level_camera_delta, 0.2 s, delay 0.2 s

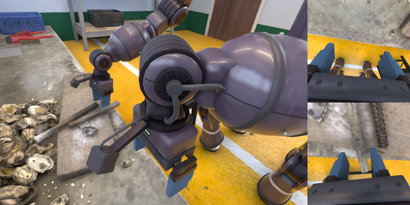R -197 415 605, -8 99 -7, -73 0 69, 46. L 24 256 192, 0 100 0, -56 0 83, 94. Camera 517, 3 56 83, 100 -6 0

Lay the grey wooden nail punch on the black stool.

R498511498500500500500 L500501500500500500500
